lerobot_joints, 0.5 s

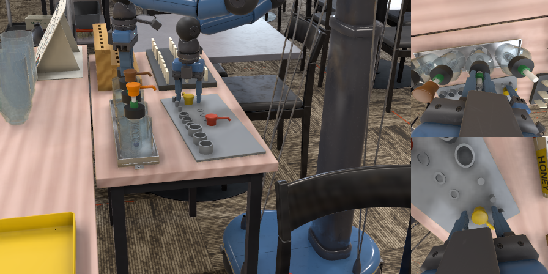R joints -19 -7 90 0 -83 -51, 366 -115 28, 0 0 -100, 94 -34 0, 54. L joints -24 30 67 0 -97 6, 564 -1 169, -1 0 -100, -31 -95 0, 19. Torso joints 828. Base. Camera 664 1560 697, -19 -88 -43, -98 20 1
{"right_j1.pos": -19.4, "right_j2.pos": -7.0, "right_j3.pos": 89.9, "right_j4.pos": 0.0, "right_j5.pos": -82.9, "right_j6.pos": -50.7, "right_grip.pos": 57, "left_j1.pos": -24.1, "left_j2.pos": 29.7, "left_j3.pos": 66.5, "left_j4.pos": -0.1, "left_j5.pos": -96.6, "left_j6.pos": 6.1, "left_grip.pos": 20, "t1.pos": 828.0, "forward.pos": 0.0, "left.pos": 0.0, "turn_left.pos": 0.0}

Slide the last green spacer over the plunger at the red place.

{"right_j1.pos": -19.4, "right_j2.pos": -6.9, "right_j3.pos": 89.4, "right_j4.pos": 0.0, "right_j5.pos": -82.5, "right_j6.pos": -50.7, "right_grip.pos": 57, "left_j1.pos": -24.1, "left_j2.pos": 29.7, "left_j3.pos": 64.2, "left_j4.pos": -0.1, "left_j5.pos": -94.2, "left_j6.pos": 6.0, "left_grip.pos": 17, "t1.pos": 828.0, "forward.pos": 0.1, "left.pos": 0.0, "turn_left.pos": 0.0}
